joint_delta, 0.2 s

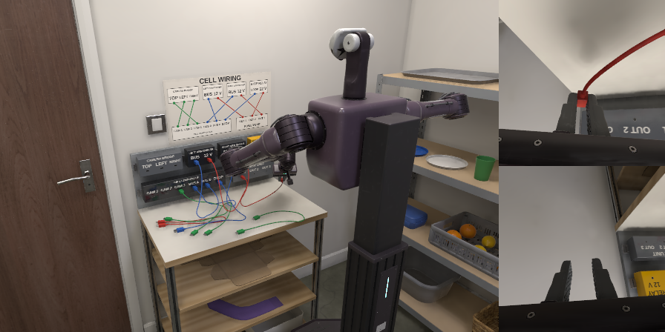R joints 78 102 -100 126 -19 -15 89, 486 -366 212, 75 15 -65, -19 98 0, 26. L joints 57 20 -85 90 -34 -50 99, 556 -72 93, 60 -27 -75, 41 91 0, 12. Torso joints 786. Base. Camera -778 851 792, 81 -45 -36, -49 -87 -2

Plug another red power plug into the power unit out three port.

L479451532458483422549488 B500500500
